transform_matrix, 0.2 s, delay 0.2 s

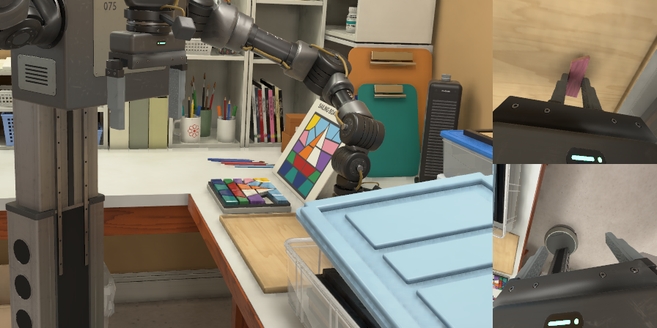R 513 -348 468, 0 0 -100, 0 -100 0, 110. L 478 375 48, 0 0 -100, 71 -71 0, 27. Base. Camera 1233 -1107 673, -56 79 -25, 81 59 5
right matrix: 1.000 0.000 -0.001 0.513 0.000 -1.000 0.000 -0.348 -0.001 0.000 -1.000 0.468; gripper: 0.110
left matrix: 0.707 0.707 -0.002 0.478 0.707 -0.707 -0.003 0.375 -0.003 0.001 -1.000 0.048; gripper: 0.027
base: 0.000 0.000 0.000

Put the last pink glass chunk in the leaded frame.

right matrix: 1.000 0.000 0.000 0.512 0.000 -1.000 0.001 -0.348 0.000 -0.001 -1.000 0.468
left matrix: 0.531 0.847 0.002 0.428 0.847 -0.531 -0.002 0.407 -0.001 0.003 -1.000 0.081; gripper: 0.000
